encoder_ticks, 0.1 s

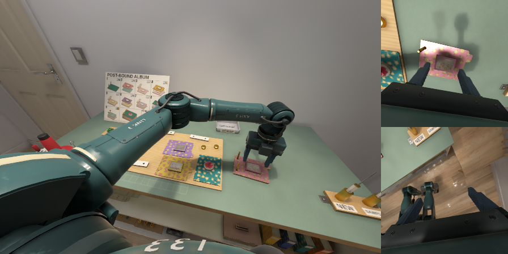R joints 15 126 0 120 128 -87 24, 304 -373 251, 0 0 -100, 0 -100 0, 110. L joints 89 5 -93 68 -90 87 72, 512 -23 54, 0 1 -100, 15 -99 -1, 68. Torso joints 309. Base. Head 29 36. Camera 106 42 452, 71 39 -59, 49 -87 0
2216,3482,2049,3412,3510,1064,2320,110,3064,2102,989,2824,1028,3039,2869,68,309,0,0,2048,2379,2458

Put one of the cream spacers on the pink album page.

2215,3483,2051,3412,3511,1064,2320,110,3090,2173,1006,2920,1046,3065,2822,68,309,0,0,2048,2378,2458
